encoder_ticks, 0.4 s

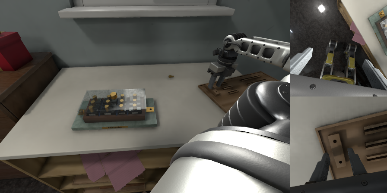R joints 94 111 -100 82 -91 83 -2, 202 -665 47, 0 0 -100, -46 -89 0, 40. L joints 148 26 -111 90 140 -98 59, 360 98 379, 0 0 -100, 0 -100 0, 110. Torso joints 296. Base. Head -46 42. Camera 98 -60 426, 52 -53 -67, -72 -70 0
3119,3311,906,2976,1016,2994,2030,40,3728,2339,791,3077,3647,927,2720,110,296,0,0,2048,1525,2525

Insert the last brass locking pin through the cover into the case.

3147,3306,840,2971,1013,2953,2031,40,3727,2341,790,3081,3645,930,2721,110,298,0,0,2048,1526,2525
